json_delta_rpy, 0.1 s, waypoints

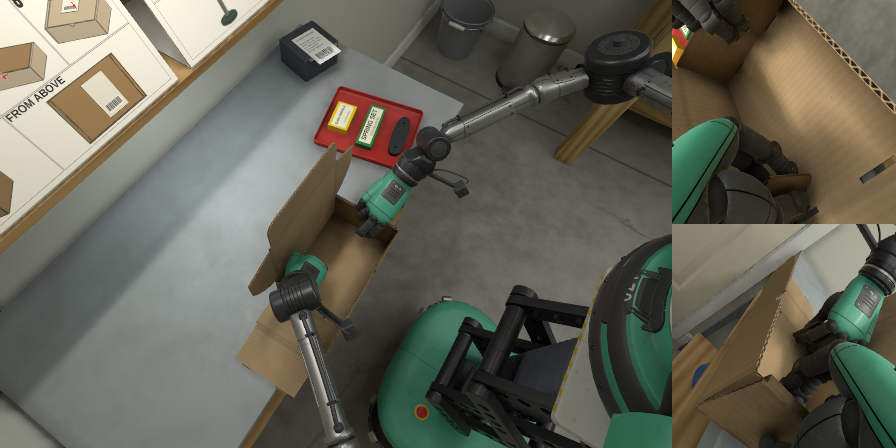R 468 -45 44, 28 17 -95, -3 98 17, 21, tips 17 25 123, 22 61 123, 6 62 122, -10 44 57, -22 42 51. L 513 149 20, 26 21 -94, -10 98 19, 0, tips 23 -39 125, 25 -52 124, 4 -45 120, -10 -43 56, -21 -42 51. Base. Camera 355 321 814, 20 -38 -90, -83 -55 5

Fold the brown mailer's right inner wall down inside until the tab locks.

{"right": {"position": {"x": 2.8, "y": -0.6, "z": 0.0}, "rotation": {"roll": 4.3, "pitch": -1.0, "yaw": -0.7}, "grip": 0.05, "thumb": {"thumb_x": -1.0, "thumb_y": 6.2, "thumb_z": -1.5}, "index": {"index_x": 0.2, "index_y": 0.1, "index_z": 0.0}, "middle": {"middle_x": 0.0, "middle_y": -0.1, "middle_z": 0.0}, "ring": {"ring_x": -0.1, "ring_y": 0.0, "ring_z": -0.3}, "little": {"little_x": 0.7, "little_y": 0.1, "little_z": 1.0}}, "left": {"position": {"x": -0.4, "y": 0.7, "z": -11.3}, "rotation": {"roll": 0.4, "pitch": 1.0, "yaw": -0.1}, "thumb": {"thumb_x": -2.3, "thumb_y": -35.4, "thumb_z": -18.3}, "index": {"index_x": -4.7, "index_y": 14.2, "index_z": -6.9}, "middle": {"middle_x": 0.7, "middle_y": 5.9, "middle_z": -3.7}, "ring": {"ring_x": -0.2, "ring_y": -0.1, "ring_z": -0.3}, "little": {"little_x": -0.2, "little_y": -0.3, "little_z": 0.0}}, "base": {"forward": 0.0, "left": 0.3, "turn_left": 0.0}}
